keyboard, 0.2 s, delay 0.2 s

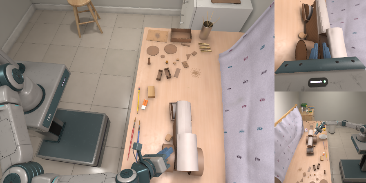R 89 717 114, 66 54 52, 67 -74 -9, 14. Camera 889, -4 88 48, 100 5 0

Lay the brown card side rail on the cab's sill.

> a18 r17 w2 z40
